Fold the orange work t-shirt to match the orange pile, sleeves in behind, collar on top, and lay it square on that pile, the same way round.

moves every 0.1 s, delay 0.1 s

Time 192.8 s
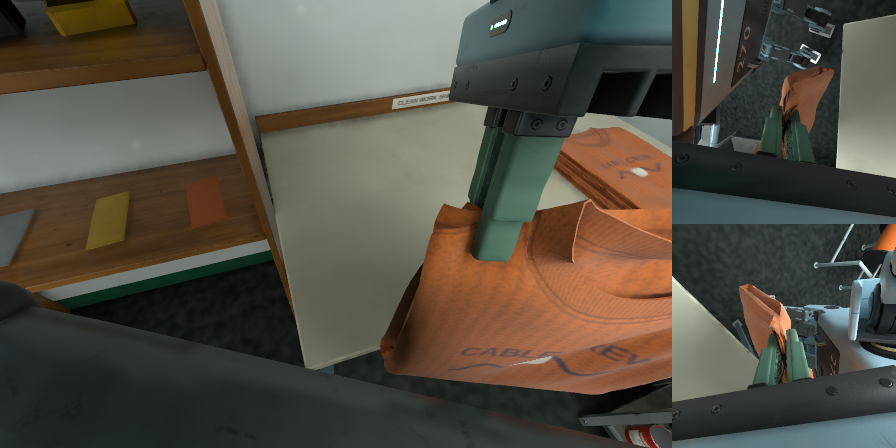C552 R574538272497591459494459409007e626506239 L522538275497591459506541591007e446483291 E512552

hold
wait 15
B500498502
B499492505
B498484510
B498478514
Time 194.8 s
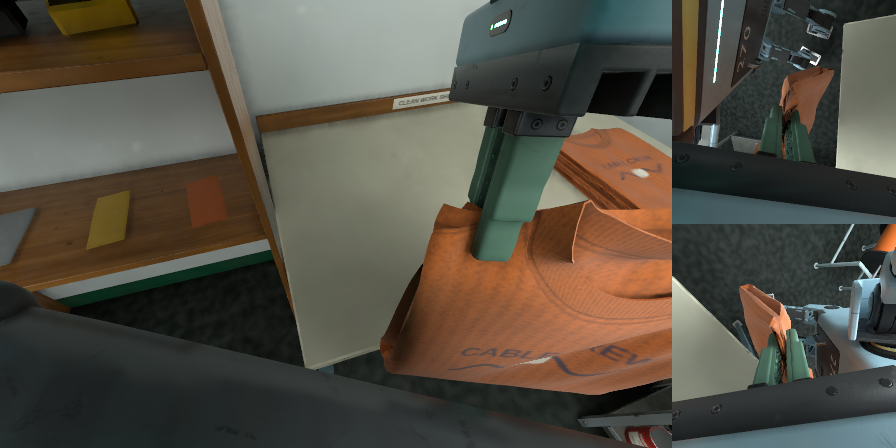C552 R574538271498591459494459409007e627506239 L522538275498591459506541591007e447483291 E512552

B498472518
B497468520
B497467522
B497468521
B497469520
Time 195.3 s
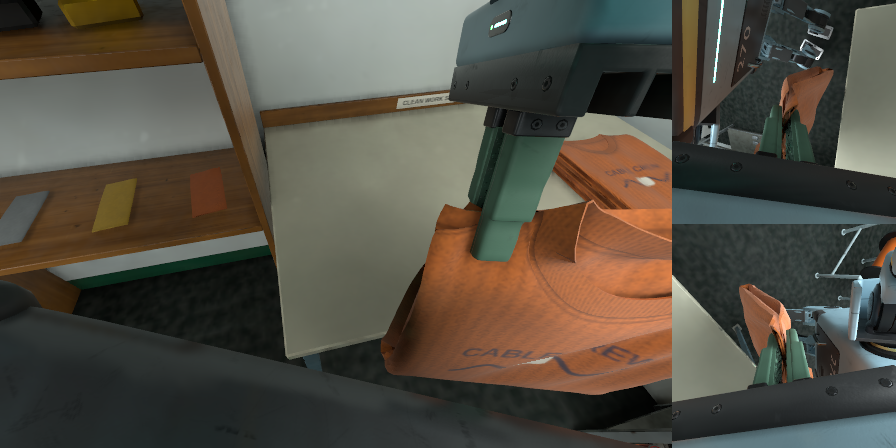C552 R574538272497591459494459409007e626506239 L522538275498591459506541591007e446483291 E512552

B497472518
B498478515
B499484511
B499491506
B500496502
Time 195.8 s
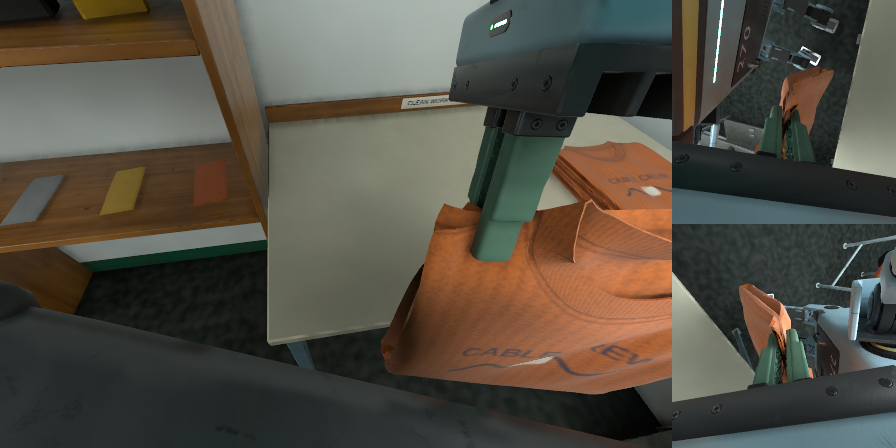C552 R574538272497591459494459409007e625506239 L522538275497591459506541591007e445483291 E512552

B502496502
B505491505
B508484508
B510479511
B513474514
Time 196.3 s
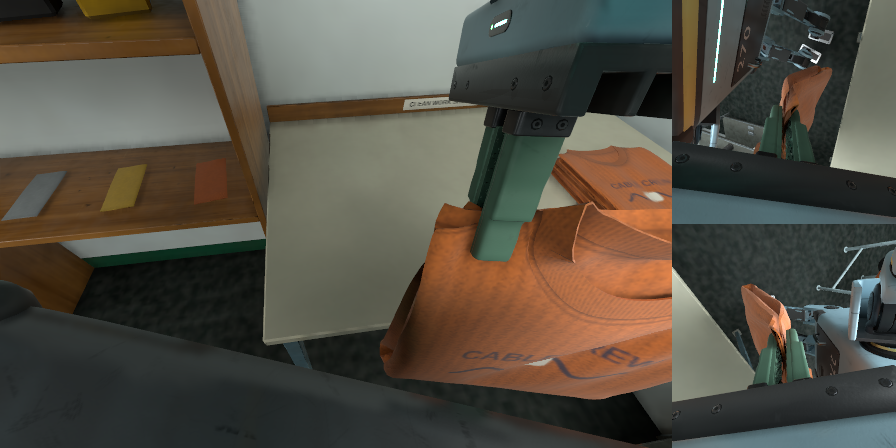C552 R574537271498591459494459409007e628506240 L522538275498591459506541591006e448483291 E512552

B515470515
B516467517
B517466518
B518465519
B518464519
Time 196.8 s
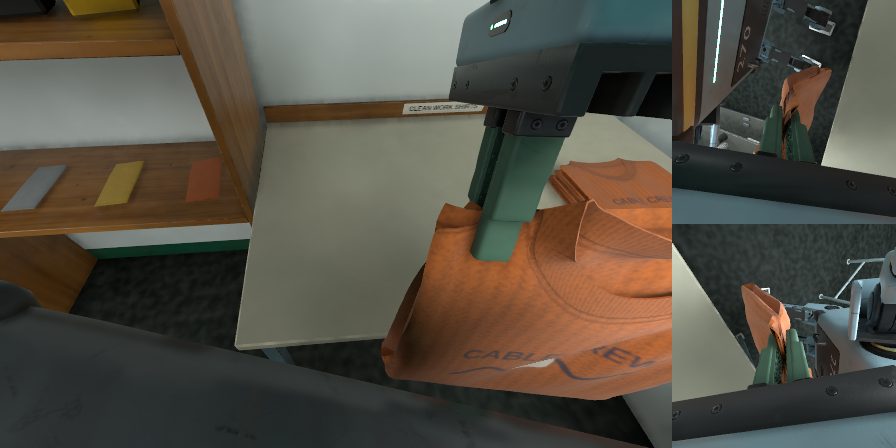C552 R574538272497591459494459409007e626506239 L522538275498591459506541591006e446483291 E512552

B518464519
B517467517
B515469516
B514472515
B512476513
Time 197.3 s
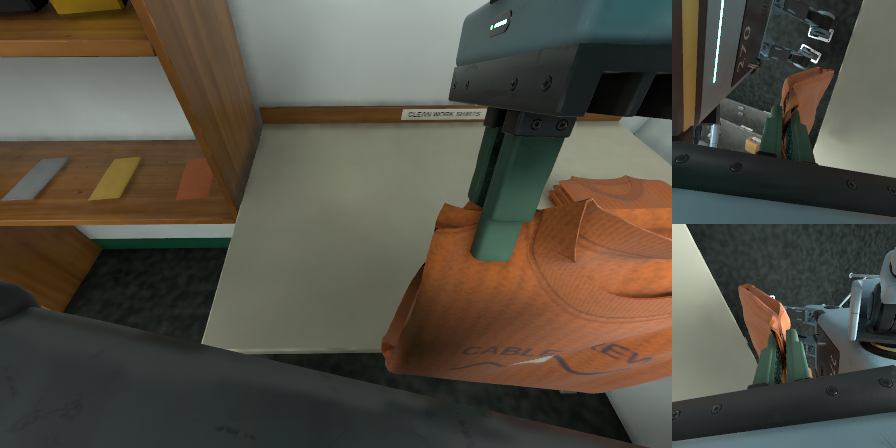C552 R574538272497591459494459409007e627506240 L522538275497591459506541591006e447483291 E512552

B510481510
B507486507
B504491504
hold
B501498501
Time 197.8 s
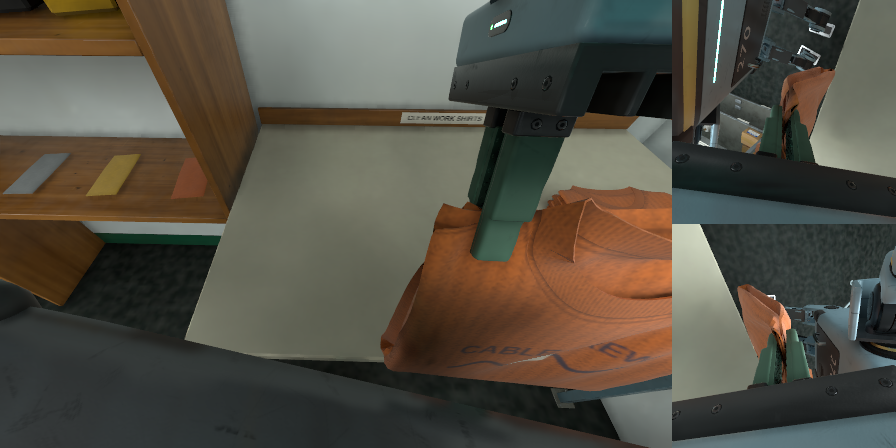C552 R574538272497591459494459409007e626506239 L522538275497591459506541591006e446483291 E512552

B502495501
B504491501
B506486500
B508483501
B509480501
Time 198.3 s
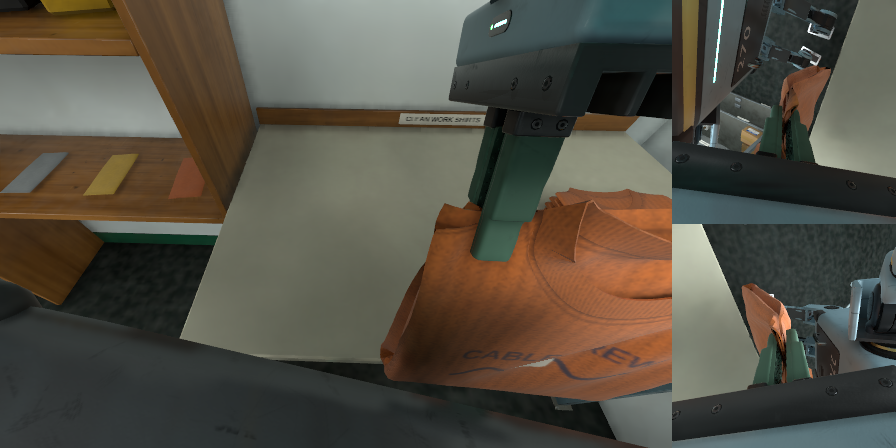C552 R574538271498591459494459409007e626506239 L522538275498591459506541591006e446483291 E512552

B510477501
B512473501
B513471502
B514469502
B515467502
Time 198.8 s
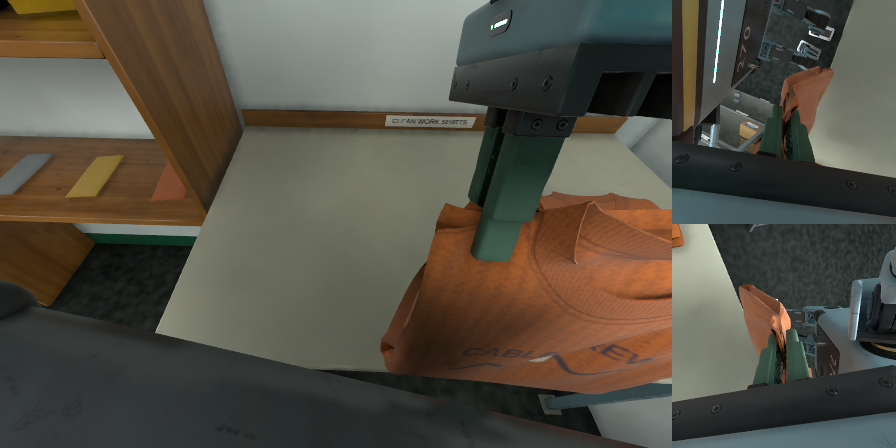C552 R574538271497591459494459409007e626506239 L522538275498591459506541591006e446483291 E512552

B516465502
B516463502
B517462502
B517461503
B518461503
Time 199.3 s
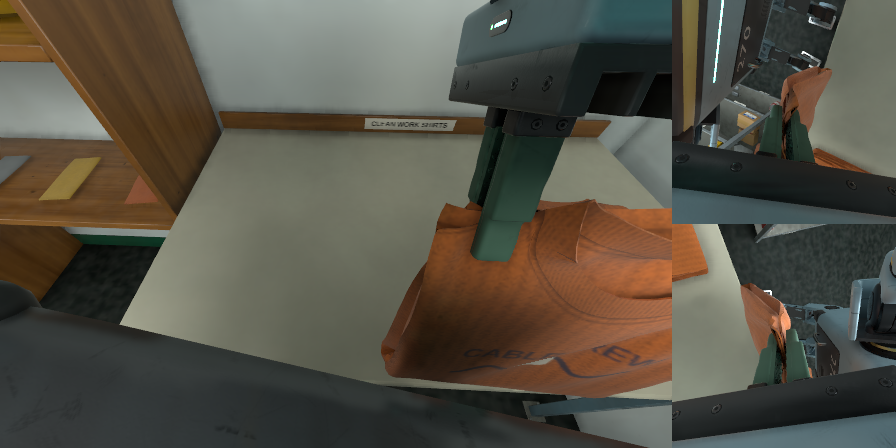C552 R574538271497591459494459409007e628506240 L522538275498591459506541591006e448483291 E512552

B518461502
B517462502
B517462502
B516463502
B516464502
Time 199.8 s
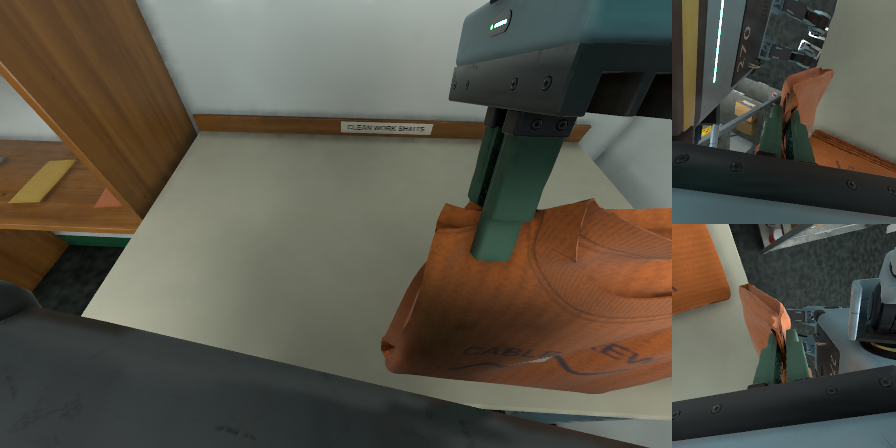C552 R574538271497591459494459409007e628506240 L522538275498591459506541591006e448483291 E512552

B515466502
B514468502
B513471502
B512474502
B511476501
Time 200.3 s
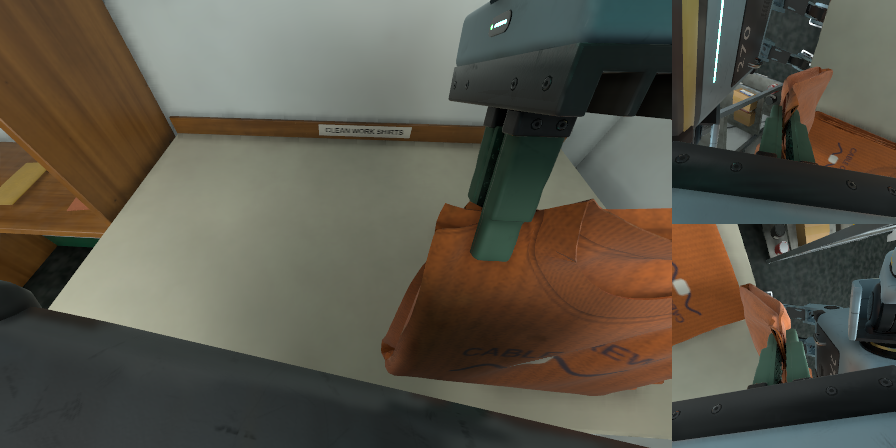C552 R574538272497591459494459409007e627506240 L522538275497591459506541591006e447483291 E512552

B509479501
B508483501
B506486501
B505489500
B503493500
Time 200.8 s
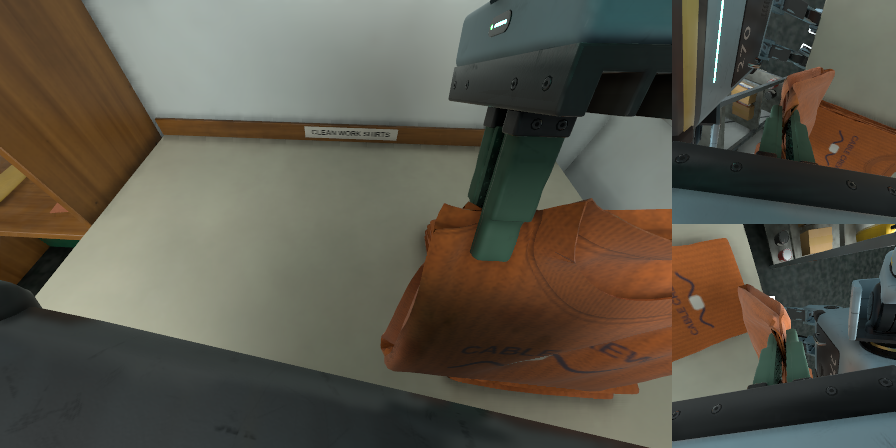C552 R574538272497591459494459409007e626506239 L522538275497591459506541591006e446483291 E512552

hold
hold
hold
hold
hold
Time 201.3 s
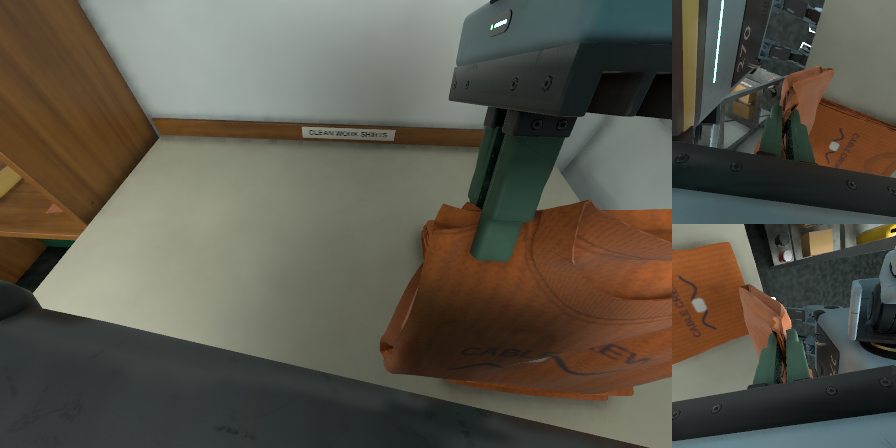C552 R574538272497591459494459409007e626506239 L522538275498591459506541591006e446483291 E512552

hold
hold
hold
hold
hold
hold
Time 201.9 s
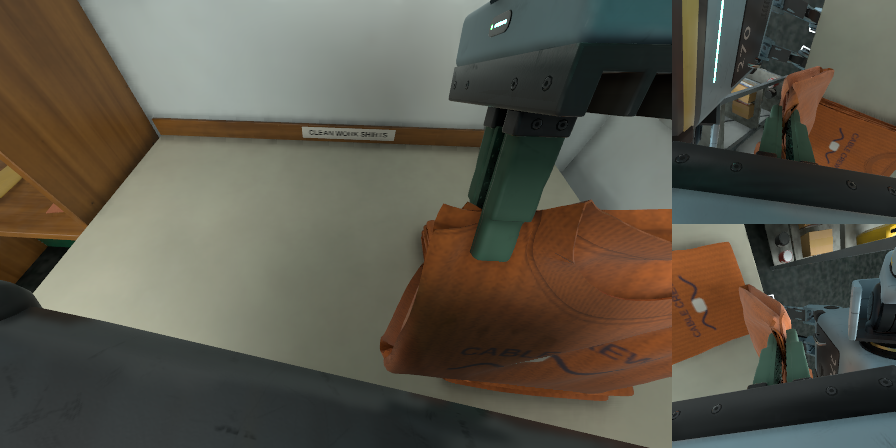C552 R574538272497591459494459409007e626506239 L522538275497591459506541591006e446483291 E512552

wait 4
B500499500
B500498500
B500496500
B501495500
B501495500
B501494500
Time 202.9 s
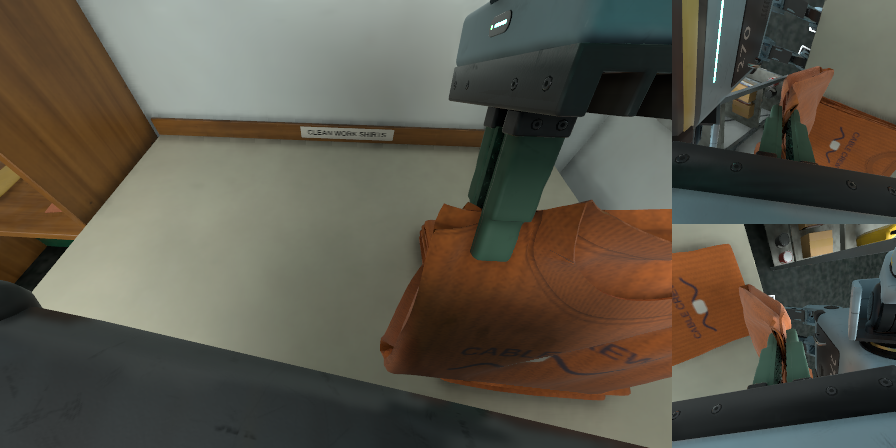C552 R574538272497591459494459409007e626506239 L522538275498591459506541591006e446483291 E512552

B501493500
B501492500
B500491499
B501491499
B501491500
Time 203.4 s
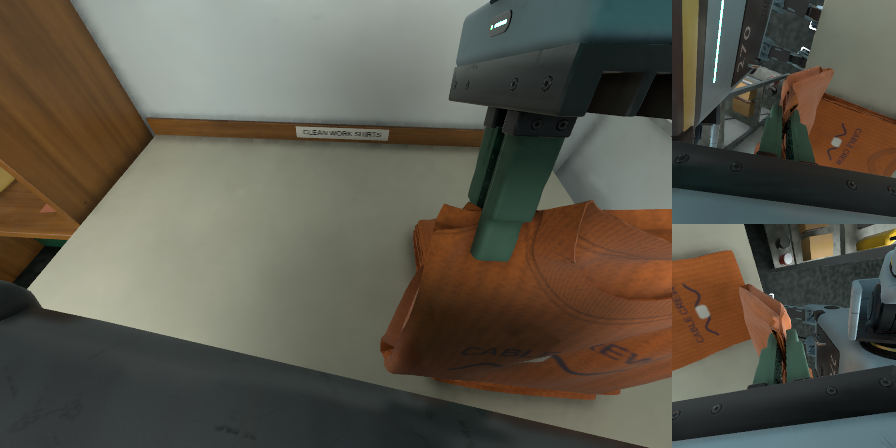C552 R574538271497591459494459409007e627506239 L522538275498591459506541591006e447483291 E512552

B501490500
B501489500
B501489500
B501490500
B501490499
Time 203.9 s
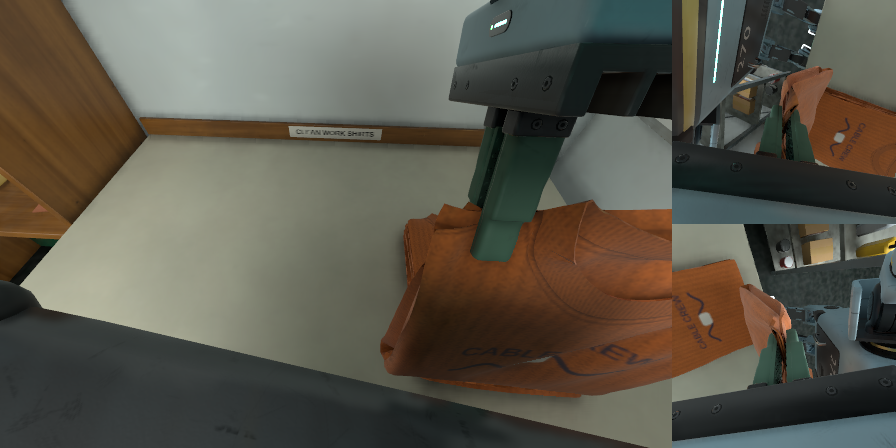C552 R574538271497591459494459409007e626506239 L522538275497591459506541591006e446483291 E512552

B502489499
B502489500
B501490500
B501490500
B501491500
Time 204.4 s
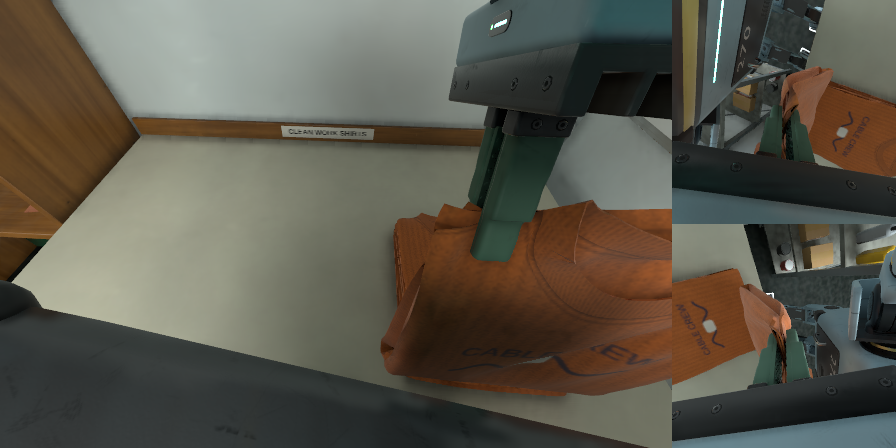C552 R574538271497591459494459409007e626506239 L522538275497591459506541591006e446483291 E512552

B501491500
B501492500
B501492500
B500493499
B500494499
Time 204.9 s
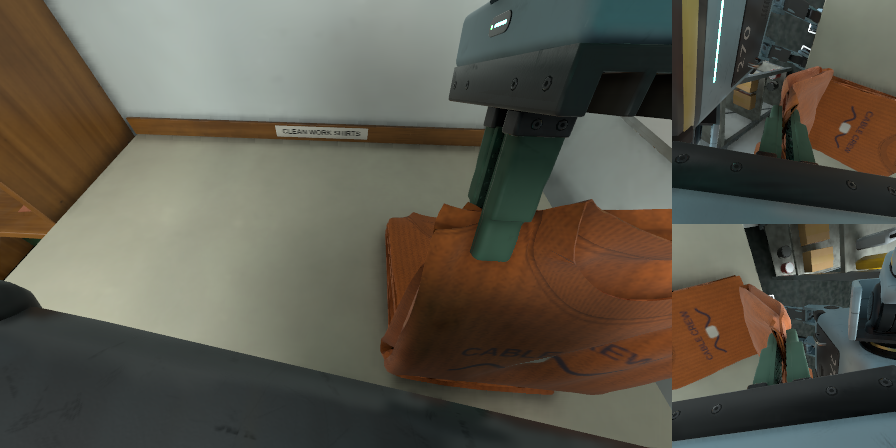C552 R574538272497591459494459409007e626506239 L522538275497591459506541591006e446483291 E512552

B501495500
B501496500
B500497500
hold
hold
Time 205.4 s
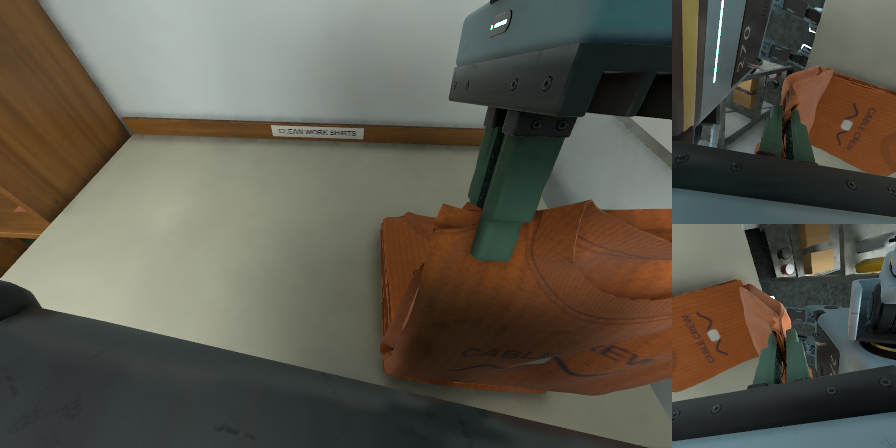C552 R574538271497591459494459409007e626506239 L522538275497591459506541591006e446483291 E512552

hold
hold
hold
hold
hold
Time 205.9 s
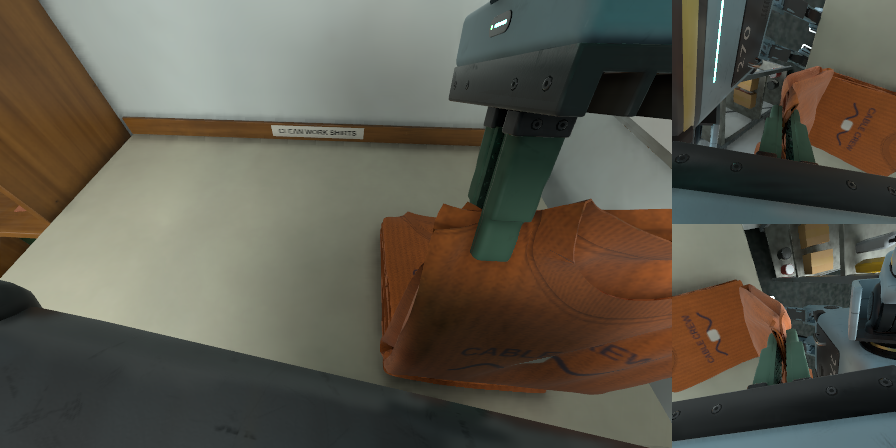C552 R574538271497591459494459409007e626506239 L522538275497591459506541591006e446483291 E512552

hold
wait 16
R502501499 L502501499
R504502498 L504502498
R506504498 L506503497
R507505498e503501494 L507504497
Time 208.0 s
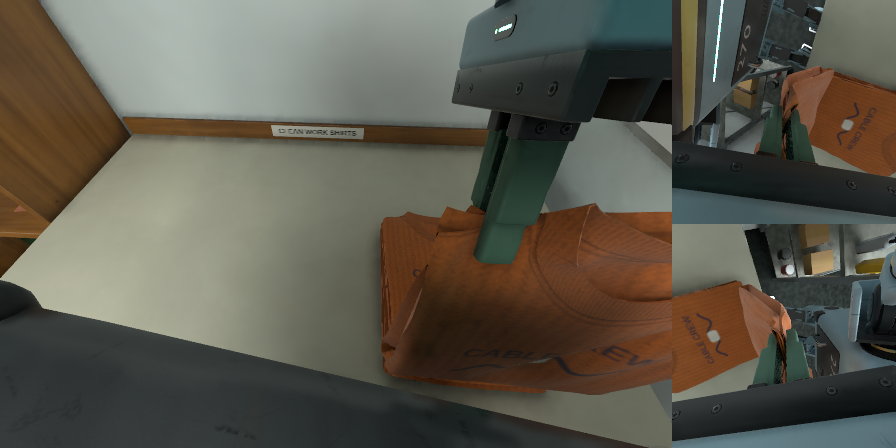C552 R574538271497591459494459409007e627507239 L522538274498591459506541591006e447483291 E512552

R507506497 L506506497
R506507497 L505508497
R505509498500499500500 L505509498500499500500
R504510498 L505510498e505500498
R503513497 L503513497e505500499
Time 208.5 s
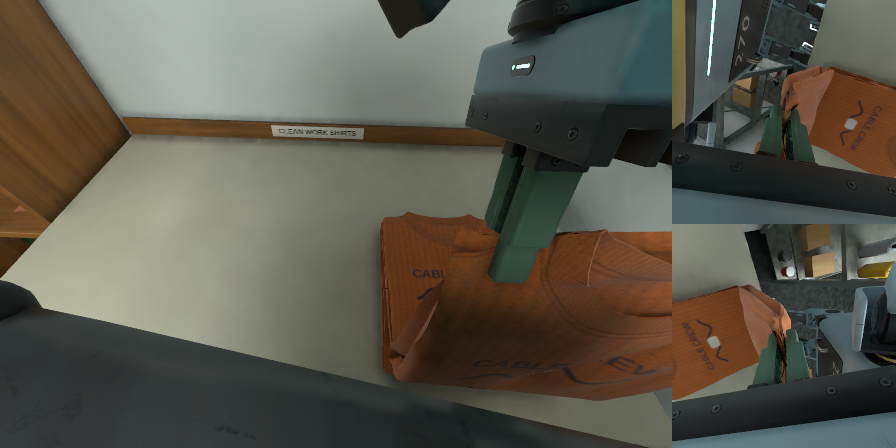C552 R578542270498591459495459409007e629509236 L526542273498591459505541591006e450484291 E512552

R503516497 L503516497e504502501
R502516499 L502516499
R501515502 L501516501
R500514505 L500514505
R500512508 L500512509e501509509
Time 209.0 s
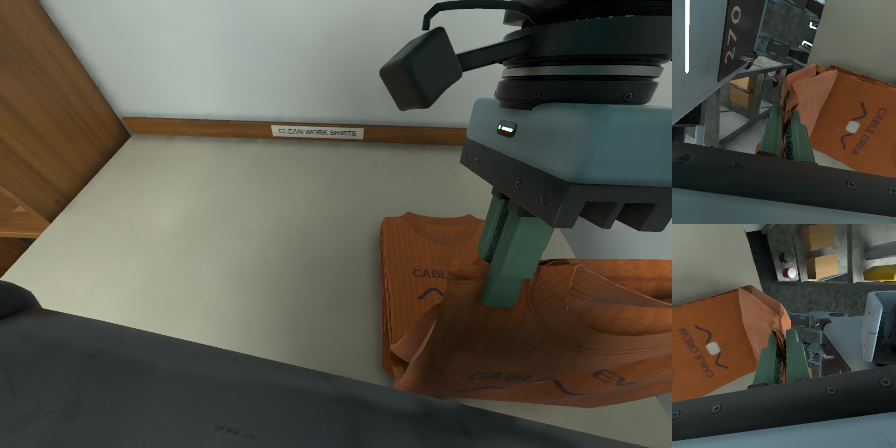C552 R579550269498591459495459409007e631513235 L527550272498591459505541591006e452486292 E512552

R501511510 L501511511e501512511
R501511512 L501510512
R501510513 L501510513499500500500
R501509515499500500500 L501509514
R501508515 L501509515
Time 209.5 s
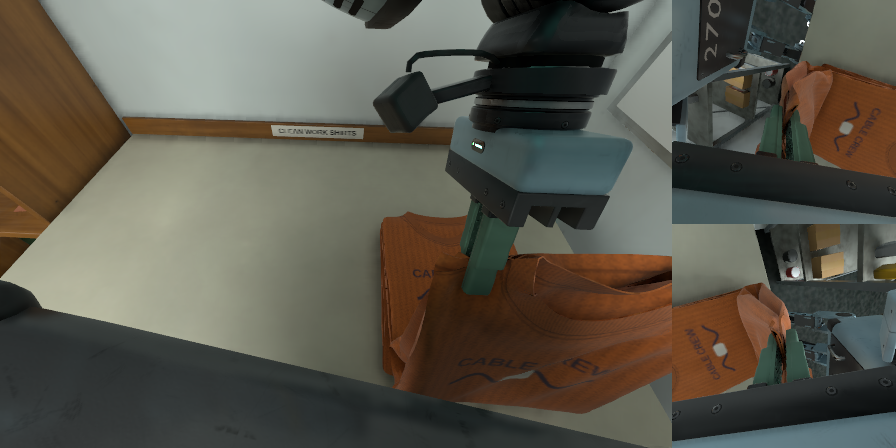C552 R579556274498591459495459409007e630515239 L527555277498591459505541591006e453491297 E512552

R501507515e496498508 L501507515
R501506513 L501506514
R501505512 L500505512
R500503507 L500503507
R500501502
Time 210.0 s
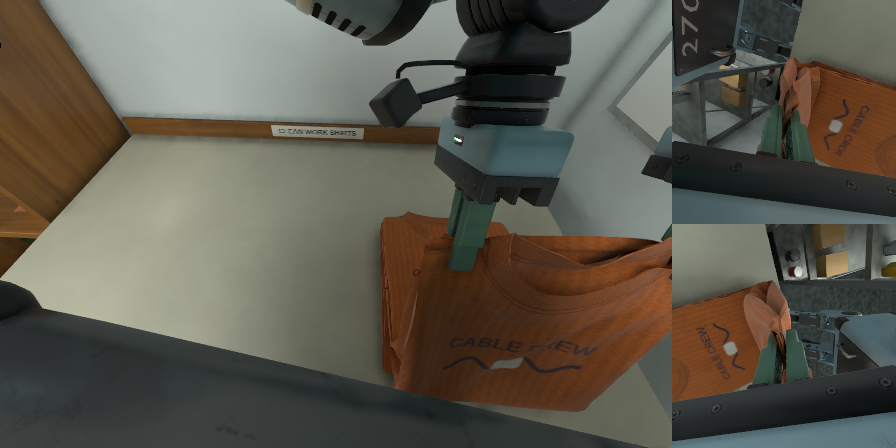C552 R580560282498591458495458409007e628515244 L528560285498591458506542591006e454495300 E512552

hold
hold
L500500500499500500500
hold
hold
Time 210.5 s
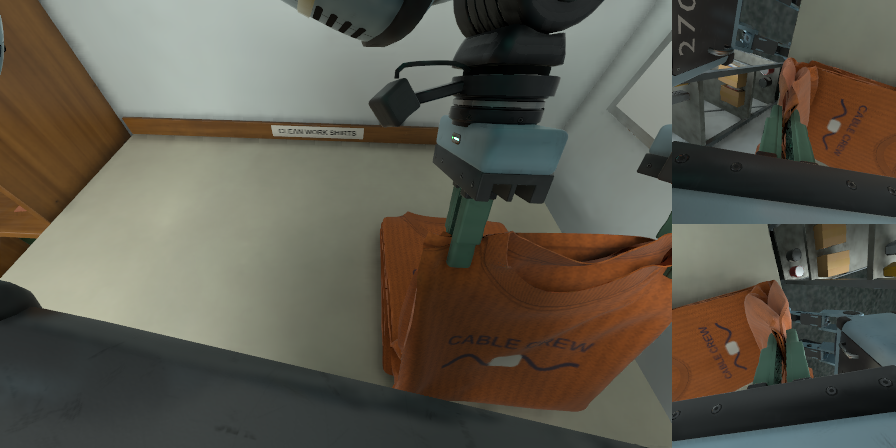C552 R580560283498591458495458409007e628515245 L528560286498591458506542591006e454495300 E512552

hold
hold
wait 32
R500502505 L500503505
R501505511499500500500 L501506511
R501508515 L501508515
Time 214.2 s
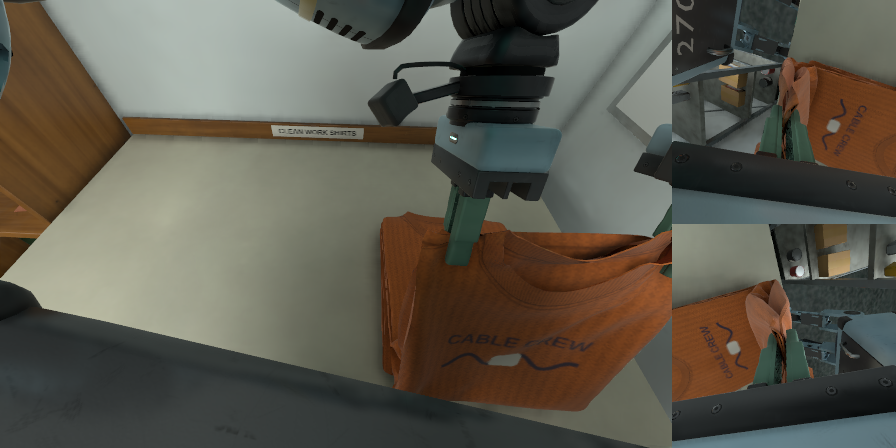C552 R580561284498591458495458409007e627515245 L528561288498591458506542590006e454496301 E512552

R501509517 L501509517
R501511518 L501511519
R501512519 L501512519499500500500e506510505
R502513521499500500500 L502513521
R502514522 L502514522
